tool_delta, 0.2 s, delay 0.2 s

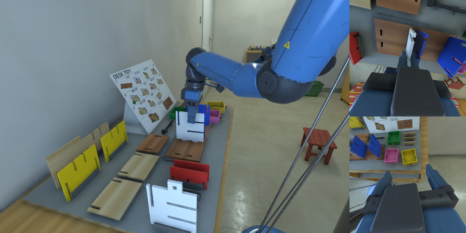R 384 208 991, -76 64 10, 13 -1 99, 94. L 54 323 676, -8 100 2, 30 0 95, 10. Base. Camera 1267, -1 42 91, 100 4 0

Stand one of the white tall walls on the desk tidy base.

R500500500 L501502505499500500515 B500500500
